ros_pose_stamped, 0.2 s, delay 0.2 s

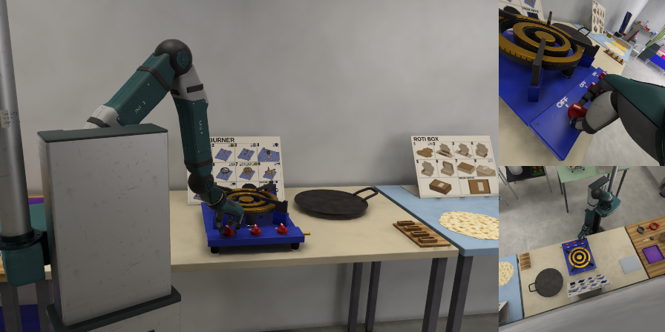R 142 -447 893, 25 -5 -97, -21 -98 0, 18, tips 14 24 124, 15 68 125, 7 44 63. Base. Camera -970 248 1464, 79 -55 -26, -56 -83 3
pose: {position: {x: 0.1419, y: -0.4473, z: 0.8934}, orientation: {x: 0.986, y: -0.103, z: 0.129, w: 0.014}}
gripper: {position: 0.0176}
thumb: {thumb_x: 0.0144, thumb_y: 0.0237, thumb_z: 0.1238}
index: {index_x: 0.0150, index_y: 0.0682, index_z: 0.1252}
middle: {middle_x: 0.0067, middle_y: 0.0442, middle_z: 0.0627}
base: {forward: 0.0000, left: 0.0000, turn_left: 0.000}

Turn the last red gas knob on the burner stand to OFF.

pose: {position: {x: 0.1417, y: -0.4455, z: 0.8921}, orientation: {x: 0.952, y: -0.203, z: 0.222, w: 0.048}}
gripper: {position: 0.0027}
thumb: {thumb_x: 0.0175, thumb_y: 0.0367, thumb_z: 0.1208}
index: {index_x: 0.0170, index_y: 0.0538, index_z: 0.1216}
middle: {middle_x: 0.0067, middle_y: 0.0452, middle_z: 0.0627}
